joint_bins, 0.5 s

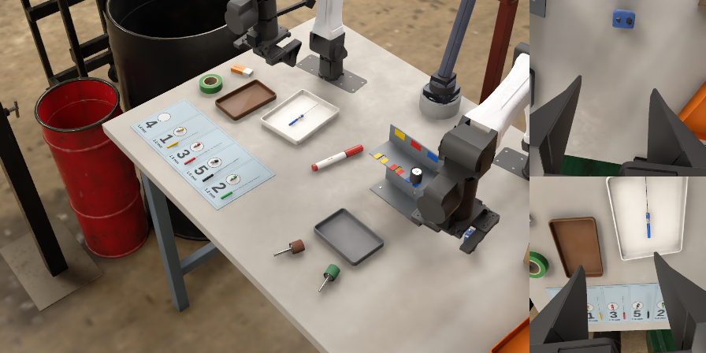R joints 0 -6 100 87 90 0, 252 -300 164, -3 1 -100, 2 100 1, 75. L joints 1 27 73 82 91 0, 399 298 116, -3 1 -100, 1 100 1, 75. Camera 1280 662 1175, -49 -50 -71, -68 74 -5

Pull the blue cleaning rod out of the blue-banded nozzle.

156 134 175 65 130 160 180 128 128 128 128 128 128 255
